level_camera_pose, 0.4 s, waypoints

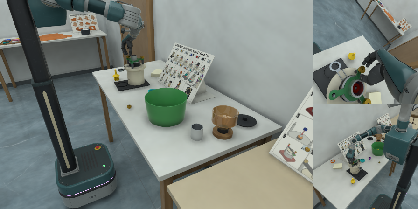R -215 375 1445, 1 100 -1, -73 1 69, 31, tips 15 24 124, 24 69 126, 6 69 125, -10 40 66, -21 39 59. Base. Camera 1333, -2 48 88, 100 4 0
R446594611501600499427501569031t500500500i500500500m500500500r500500500l500500500 B500500500

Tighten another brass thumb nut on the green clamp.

R446594612500600499400500493030m500501500l501500500
